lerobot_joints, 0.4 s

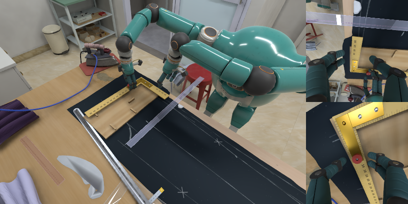R joints 112 106 -84 103 103 -83 -49, 470 -451 48, 1 0 -100, 32 95 1, 51, tips 0 -35 145, 12 34 146, -12 34 147. L joints 139 8 -73 70 -79 81 95, 390 -267 117, 2 -23 -97, 100 2 1, 59, tips 0 39 145, 12 -37 146, -12 -37 146. Torso joints 334. Base. Camera 895 105 672, -49 -44 -75, -67 75 0
{"right_j1.pos": 112.3, "right_j2.pos": 105.9, "right_j3.pos": -84.0, "right_j4.pos": 103.2, "right_j5.pos": 103.4, "right_j6.pos": -82.5, "right_j7.pos": -49.1, "right_grip.pos": 41, "right_thumb_x.pos": 0.0, "right_thumb_y.pos": -34.7, "right_thumb_z.pos": 145.2, "right_index_x.pos": 11.5, "right_index_y.pos": 33.6, "right_index_z.pos": 146.4, "right_middle_x.pos": -11.5, "right_middle_y.pos": 33.9, "right_middle_z.pos": 146.7, "left_j1.pos": 138.7, "left_j2.pos": 7.9, "left_j3.pos": -72.7, "left_j4.pos": 70.4, "left_j5.pos": -78.9, "left_j6.pos": 81.0, "left_j7.pos": 94.9, "left_grip.pos": 47, "left_thumb_x.pos": 0.0, "left_thumb_y.pos": 38.8, "left_thumb_z.pos": 145.2, "left_index_x.pos": 11.5, "left_index_y.pos": -37.2, "left_index_z.pos": 146.2, "left_middle_x.pos": -11.5, "left_middle_y.pos": -37.4, "left_middle_z.pos": 146.4, "t1.pos": 333.9, "forward.pos": 0.0, "left.pos": 0.0, "turn_left.pos": 0.0}

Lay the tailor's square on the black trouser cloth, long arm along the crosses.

{"right_j1.pos": 110.4, "right_j2.pos": 108.9, "right_j3.pos": -83.2, "right_j4.pos": 107.5, "right_j5.pos": 103.5, "right_j6.pos": -81.2, "right_j7.pos": -63.8, "right_grip.pos": 41, "right_thumb_x.pos": 0.0, "right_thumb_y.pos": -34.8, "right_thumb_z.pos": 145.2, "right_index_x.pos": 11.5, "right_index_y.pos": 33.9, "right_index_z.pos": 146.4, "right_middle_x.pos": -11.5, "right_middle_y.pos": 34.4, "right_middle_z.pos": 146.6, "left_j1.pos": 138.7, "left_j2.pos": 7.9, "left_j3.pos": -72.7, "left_j4.pos": 70.4, "left_j5.pos": -78.9, "left_j6.pos": 81.0, "left_j7.pos": 94.9, "left_grip.pos": 47, "left_thumb_x.pos": 0.0, "left_thumb_y.pos": 39.0, "left_thumb_z.pos": 145.2, "left_index_x.pos": 11.5, "left_index_y.pos": -37.5, "left_index_z.pos": 146.2, "left_middle_x.pos": -11.5, "left_middle_y.pos": -37.7, "left_middle_z.pos": 146.4, "t1.pos": 333.9, "forward.pos": 0.0, "left.pos": -0.1, "turn_left.pos": 0.0}
